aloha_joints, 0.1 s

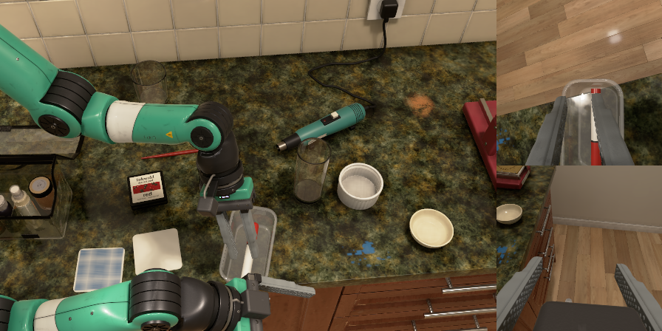R joints 0 13 100 0 -55 0, 535 -200 1111, 84 0 -54, 0 -100 0, 80. L joints -18 33 68 -158 82 -84, 451 -37 1029, 17 -44 -88, -95 15 -26, 27. Torso joints 555. Base. Camera 422 -465 1896, 5 57 -82, 100 -9 0
[-0.308, 0.574, 1.179, -2.765, 1.439, -1.467, 0.33, 0.000, 0.224, 1.739, 0.000, -0.960, 0.000, 1.00, 0.555, 0.000, 0.000, 0.000]

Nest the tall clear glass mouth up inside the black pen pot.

[-0.301, 0.572, 1.183, -2.762, 1.437, -1.456, 0.33, 0.000, 0.224, 1.739, 0.000, -0.960, 0.000, 1.00, 0.555, 0.000, 0.000, 0.000]
